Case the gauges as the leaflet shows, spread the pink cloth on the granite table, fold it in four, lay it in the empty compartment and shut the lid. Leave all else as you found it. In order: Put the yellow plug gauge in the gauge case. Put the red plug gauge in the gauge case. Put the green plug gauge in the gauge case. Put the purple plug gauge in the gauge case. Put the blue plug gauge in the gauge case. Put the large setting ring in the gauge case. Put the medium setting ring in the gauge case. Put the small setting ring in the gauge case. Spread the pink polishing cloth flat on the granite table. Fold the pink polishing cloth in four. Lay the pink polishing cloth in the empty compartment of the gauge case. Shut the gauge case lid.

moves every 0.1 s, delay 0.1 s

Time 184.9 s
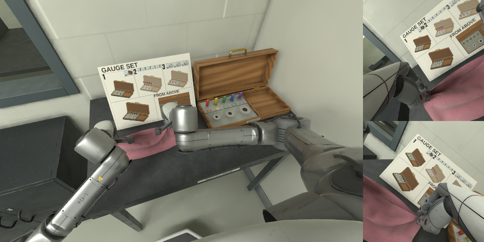C551 R486641366493598518465480591000t516535633i525549634m507551635r489551631e586609327 L434641345494598518535519408000t517459634i524451634m506447636r489449631e402636247 E482550

R494475523511504504500t503526490e492496507 L491474531510504504500t503471487
R496485516511504504500t503526490 L494485523511503504500t503471487
R500507500511502504500t503526490 L499507504512502504500t503471487
R505526484511501504500t503526490 L504526485512501503500t503471487e501515463
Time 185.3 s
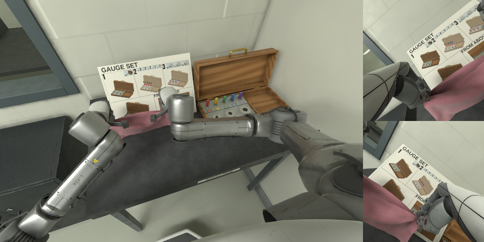C551 R484630377490594533472465589000t516535633i525549634m507551635r489551631e583606329 L430630360490594532529534410000t517459634i524451634m506447636r489449631e399631255 E482550

R509532472510500503500t503526490 L509532472511500503500t503471487e504517454
R511529466508500503500t503526490 L511530465509500503500t503471487
R513526463506500502500t503526490e515520473 L512527462506501502500t503471487
R513525463505500501500t503526490e514516475 L511524462505500501500t503471487
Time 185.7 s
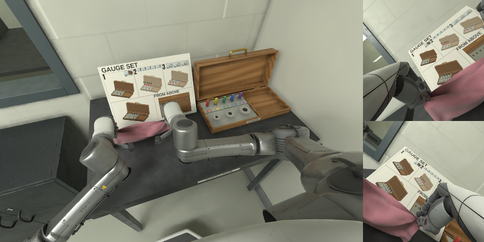C551 R486642368486587547474451584000t516535633i525548634m507551635r489551631e588617319 L433642351485587546526549417000t517459634i524451634m506447636r489449631e400638237 E482550

R511525465504500501500t503526490e512515475 L510524465504500501500t503471487
R510525467503499501500t503526490e511514476 L510525467503500501500t503471487
R510526469503500501500t503526490e510512477 L509526468503500501500t503471487
R510526471502500501500t503526490e509511478 L509526470t503471487
